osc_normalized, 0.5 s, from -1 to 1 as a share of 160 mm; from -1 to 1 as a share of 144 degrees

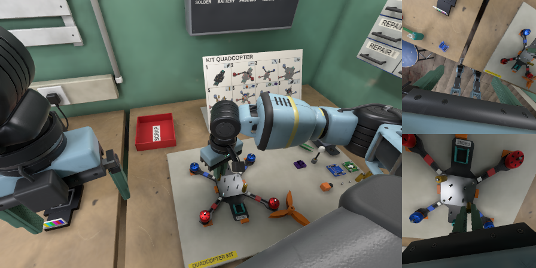R 455 -233 880, 0 0 -100, -16 99 0, 11. L 360 68 1097, 0 0 -100, 0 -100 0, 110. Base. Head -25 43. Camera 164 -35 1369, 66 -31 -68, -42 -91 0

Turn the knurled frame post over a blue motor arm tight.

[0.000, 0.000, 0.000, 0.000, 0.000, -0.428, 1.00, 0.000, 0.000, 0.000, 0.000, 0.000, 0.000, -1.00, 0.000, 0.000, 0.000, 0.000, 0.000]
